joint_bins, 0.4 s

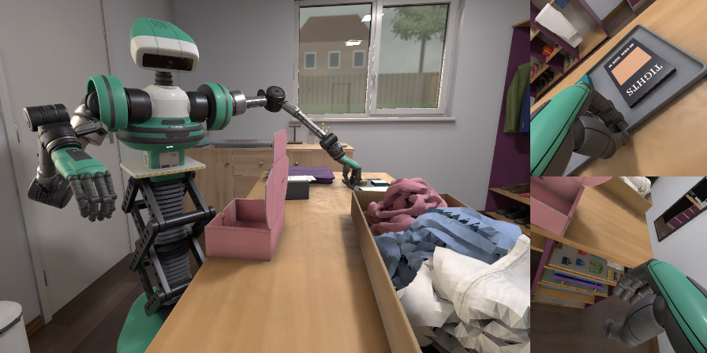R joints 14 32 19 120 49 -95 -14, 459 -341 937, 3 -1 -100, 93 35 2, 36, tips 14 21 124, 21 72 125, 4 73 125, -12 73 122, -27 75 109. L joints -22 103 -11 82 66 -27 67, 441 655 818, 0 0 -100, -72 -69 0, 0, tips 15 -38 124, 20 -52 124, 5 -51 124, -13 -50 121, -27 -50 109. Torso joints 245. Base. Camera 1120 -455 1131, -73 65 -21, 66 75 -1

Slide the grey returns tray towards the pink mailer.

128 128 128 128 128 128 128 96 128 128 128 128 128 128 128 128 128 128 128 128 128 128 128 64 151 191 136 113 106 182 0 128 128 128 128 128 128 128 128 128 128 128 128 128 128 128 128 128 128 128
